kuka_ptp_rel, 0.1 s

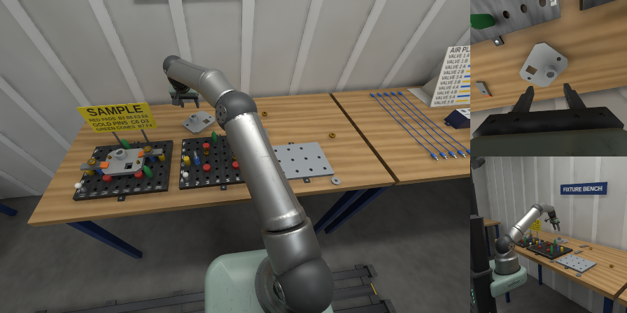R joints -13 59 26 46 -37 65 45, 758 261 138, 34 -5 -94, 15 99 0, 60. Torso joints 510. Base. Camera 8 141 665, 62 -7 -78, -12 -99 0

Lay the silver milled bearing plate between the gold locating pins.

PTP_REL {A1 -0.76, A2 3.23, A3 -0.39, A4 -3.67, A5 -0.16, A6 0.11, A7 -1.53}
